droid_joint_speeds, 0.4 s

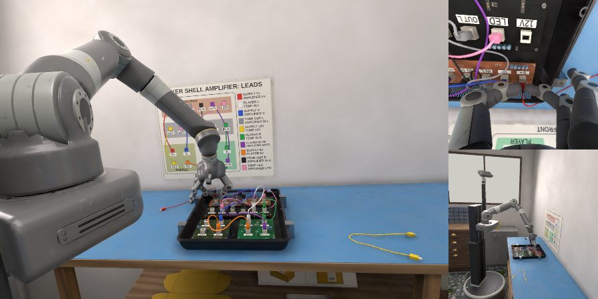R joints -40 63 -42 99 -83 -44 26, 686 117 56, 27 14 -95, -38 92 2, 4, tips 0 -15 159, 30 95 176, 0 12 161, -30 94 176. Torso joints 892. Base. Camera -128 -424 437, 85 50 -19, 49 -87 -8

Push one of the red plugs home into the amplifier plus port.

[0.00, 0.00, 0.00, 0.00, 0.00, 0.00, 0.00, 1.00, 0.000, 0.011, -0.006, 0.000, 0.000, 0.000, 0.000, -0.016, -0.010, 0.000, 0.000, 0.000, 0.000, 0.000, 0.000, 0.000]
